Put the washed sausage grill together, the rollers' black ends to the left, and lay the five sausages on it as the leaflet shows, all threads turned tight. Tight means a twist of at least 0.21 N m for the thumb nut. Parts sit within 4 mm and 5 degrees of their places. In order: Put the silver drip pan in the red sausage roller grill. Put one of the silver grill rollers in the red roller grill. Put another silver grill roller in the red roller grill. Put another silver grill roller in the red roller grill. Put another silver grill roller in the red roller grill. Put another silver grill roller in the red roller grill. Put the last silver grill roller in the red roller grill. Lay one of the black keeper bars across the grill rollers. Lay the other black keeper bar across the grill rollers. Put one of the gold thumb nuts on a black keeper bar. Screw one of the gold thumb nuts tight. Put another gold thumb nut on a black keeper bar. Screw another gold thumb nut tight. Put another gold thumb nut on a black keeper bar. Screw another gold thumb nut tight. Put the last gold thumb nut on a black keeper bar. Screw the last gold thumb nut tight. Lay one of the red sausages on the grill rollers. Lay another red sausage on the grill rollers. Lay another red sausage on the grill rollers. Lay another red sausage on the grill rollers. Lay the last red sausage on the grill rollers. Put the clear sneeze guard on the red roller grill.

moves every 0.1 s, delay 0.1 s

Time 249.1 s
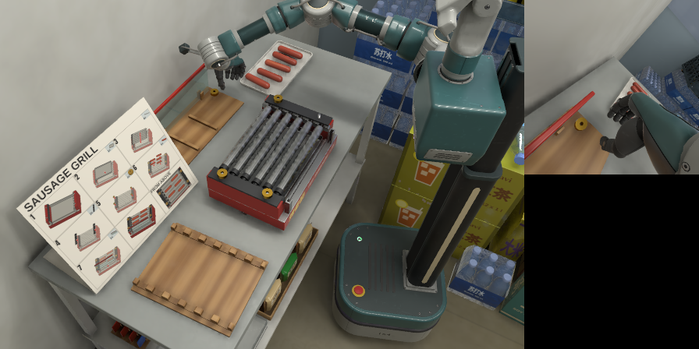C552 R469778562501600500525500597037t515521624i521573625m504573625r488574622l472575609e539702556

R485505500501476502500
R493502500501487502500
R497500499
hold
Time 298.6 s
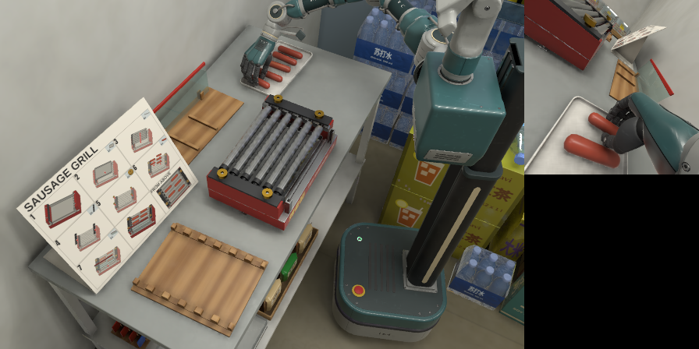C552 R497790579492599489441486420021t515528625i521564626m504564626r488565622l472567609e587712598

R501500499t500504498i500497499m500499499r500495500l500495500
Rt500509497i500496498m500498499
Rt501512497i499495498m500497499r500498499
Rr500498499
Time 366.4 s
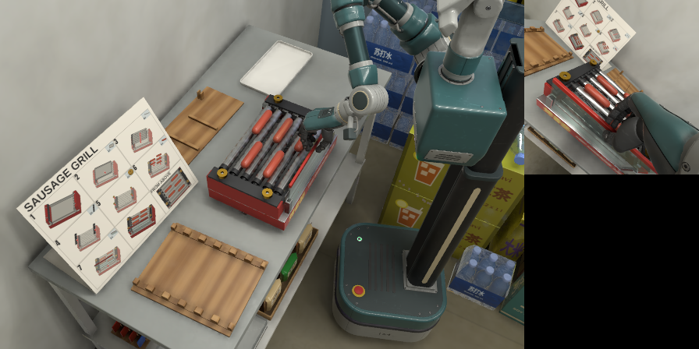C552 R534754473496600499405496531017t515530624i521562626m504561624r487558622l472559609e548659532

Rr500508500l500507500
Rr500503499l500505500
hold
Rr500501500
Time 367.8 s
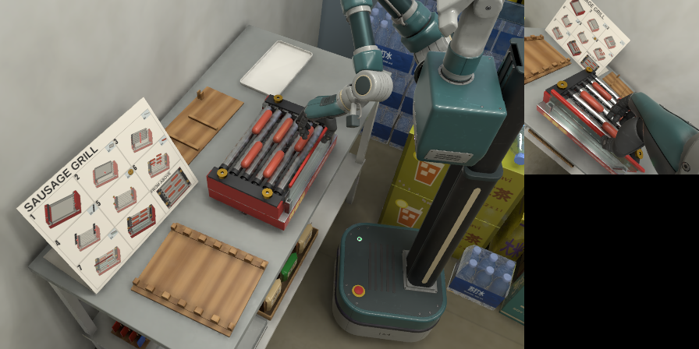C552 R534742473496600499405496531039t515520624i521574626m504574625r487574622l472576610e554654537

R501469499t500482500i500518500m500518500r500516500l500515496e516489511
R501480499t500485500i500514500m500518499r500518500l501510496e510494507
R501491499t501486499i500514498m500517499r500514500l499513494e504498504
Rt500489499m500511500
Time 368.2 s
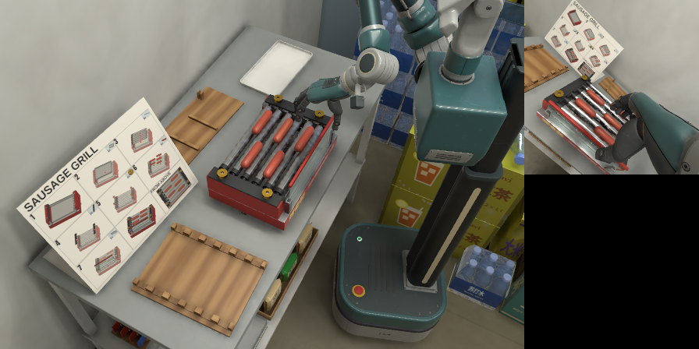C552 R534729473496600499405496531083t515498624i521596626m504596626r487595622l473593608e560649542

Ri500506499r500506500l499507496
R501500498
hold
hold
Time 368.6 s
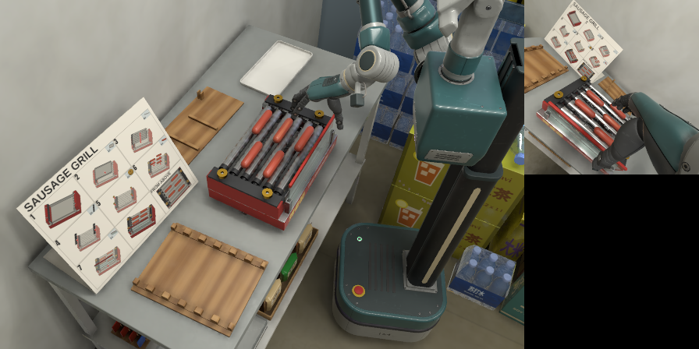C552 R534728473496600499405496531096t515488623i521606624m504607626r487607622l472601604e561649542

hold
hold
hold
hold
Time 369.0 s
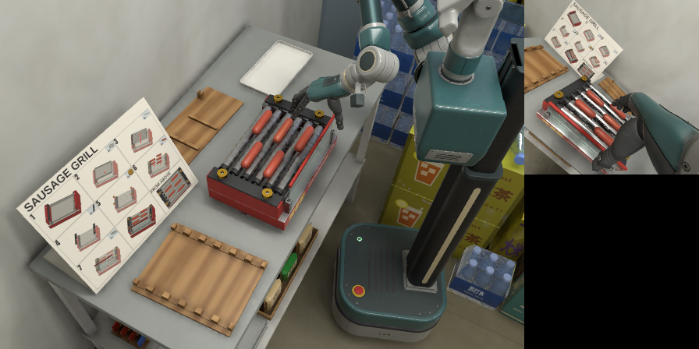C552 R534728473496600499405496531096t515487623i521606624m504607626r487607622l473601604e561649542

hold
hold
hold
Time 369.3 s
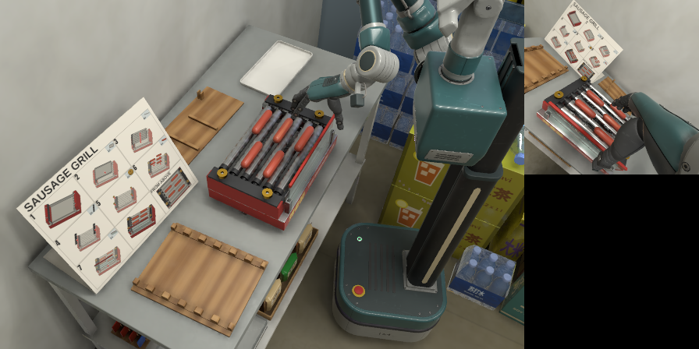C552 R534728473496600499405496531096t515487623i521606624m504607626r487607622l473601604e561649542

hold
hold
hold
hold
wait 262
done
